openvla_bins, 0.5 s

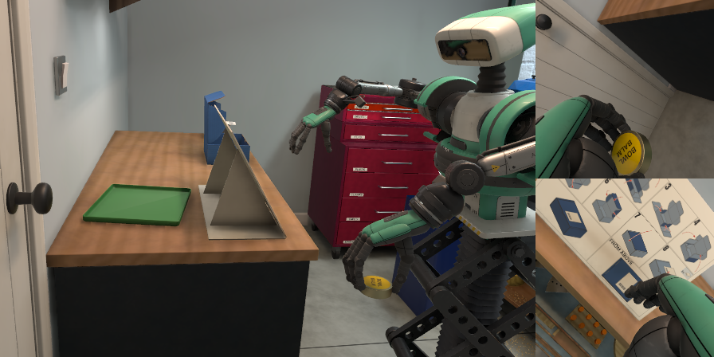R 140 -90 1423, -10 94 34, -92 4 -39, 96, tips 15 -12 123, 21 105 125, 4 106 126, -13 107 122, -28 103 103. L 184 174 768, -11 98 14, 96 14 -24, 46, tips 15 -17 124, 21 -79 125, 4 -78 125, -12 -71 121, -28 -74 109. Base. Camera 1303, 8 -96 -28

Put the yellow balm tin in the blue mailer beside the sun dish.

128 128 128 128 128 128 254 128 128 128 128 128 128 128 128 128 128 128 128 128 128 128 128 128 128 128 128 128 83 128 128 128 128 128 128 128 128 128 128 128 128 128 128 128 136 81 155
